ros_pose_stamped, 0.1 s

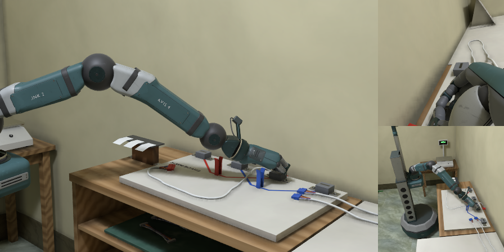R 564 -661 50, 79 -17 -59, -21 -98 1, 0, tips 17 38 107, 19 51 108, 7 44 74. Base. Camera -754 -1106 505, 84 48 -24, 50 -86 2
pose: {position: {x: 0.5635, y: -0.6607, z: 0.0500}, orientation: {x: 0.886, y: -0.093, z: 0.451, w: 0.050}}
gripper: {position: 0.0000}
thumb: {thumb_x: 0.0174, thumb_y: 0.0384, thumb_z: 0.1067}
index: {index_x: 0.0191, index_y: 0.0514, index_z: 0.1082}
middle: {middle_x: 0.0066, middle_y: 0.0438, middle_z: 0.0738}
base: {forward: 0.0000, left: 0.0000, turn_left: 0.000}

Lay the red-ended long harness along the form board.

thumb: {thumb_x: 0.0174, thumb_y: 0.0434, thumb_z: 0.1067}
index: {index_x: 0.0189, index_y: 0.0508, index_z: 0.1080}
middle: {middle_x: 0.0066, middle_y: 0.0438, middle_z: 0.0731}
